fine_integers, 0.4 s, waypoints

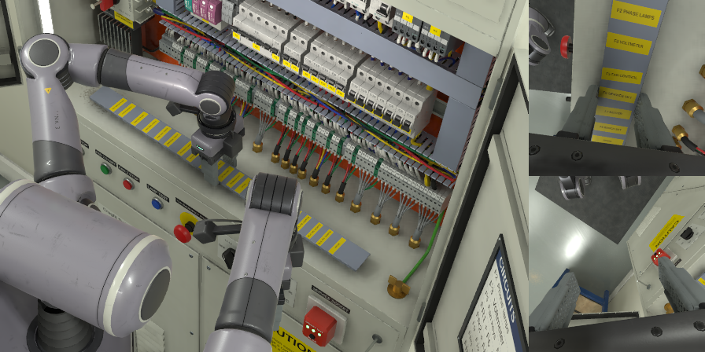R 337 54 208, 0 0 -100, 0 100 0, 94. L 312 463 27, 7 6 -100, 71 70 9, 43. Camera 192 -657 1260, 12 66 -74, 99 -12 6
33694,5394,20771,16,-31415,-23,9400,31213,46304,2706,11894,28596,1299,4347

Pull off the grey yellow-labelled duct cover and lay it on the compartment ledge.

33669,5370,20779,7,-31415,-17,9400,31269,46337,1398,11957,28719,785,5747
